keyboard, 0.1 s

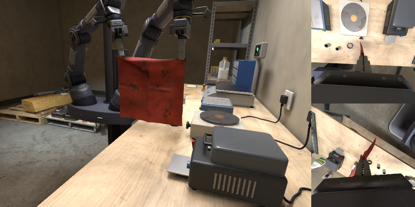R -144 4 769, 23 94 -24, -24 30 92, 2. L 99 5 690, 4 100 -6, -31 -5 -95, 2. Camera 321, 1 27 96, 100 -3 0

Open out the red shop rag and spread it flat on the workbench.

R> a2 f9 s7 x1 L> a2 f10 s7 i1 j1 x2
